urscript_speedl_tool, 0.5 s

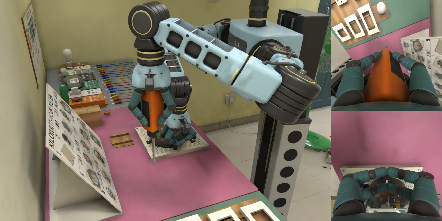R 36 560 848, 0 100 1, -94 0 -35, 0, tips 18 -6 109, 19 7 109, -19 7 109, -19 -8 109. L -34 310 584, 0 100 0, -100 0 0, 19, tips 19 17 130, 19 -18 130, -19 -17 130, -19 17 130. Base. Camera 612, -1 45 89, 100 1 0

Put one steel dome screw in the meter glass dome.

speedl(in_tool([-0.001, 0.001, 0.017, 0.00, 0.00, 0.00]), a=5) # right
rq_move(255) # right
set_thumb([0.000, 0.000, 0.000]) # right
set_index([0.000, 0.000, 0.000]) # right
set_middle([0.000, 0.000, 0.000]) # right
set_ring([0.000, 0.000, 0.000]) # right
speedl(in_tool([0.000, 0.000, 0.000, 0.00, 0.00, 0.00]), a=5) # left
rq_move(245) # left
set_thumb([0.000, 0.000, 0.000]) # left
set_index([0.000, 0.000, 0.000]) # left
set_middle([0.000, 0.002, 0.000]) # left
set_ring([0.000, 0.000, 0.000]) # left
set_base([0.000, 0.000, 0.000])
